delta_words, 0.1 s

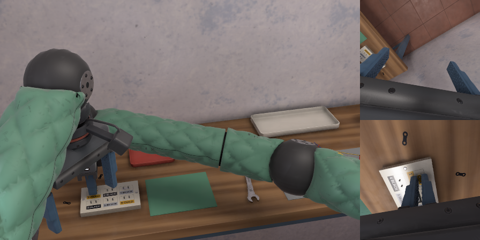R -255 725 836, 0 100 0, -16 0 99, 8. L -169 457 498, 0 100 0, -58 0 -81, 110. Camera 1515, -2 53 85, 100 4 0

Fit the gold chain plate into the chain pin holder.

R down 2 away 1 open 1 L right 0 tipaway 0
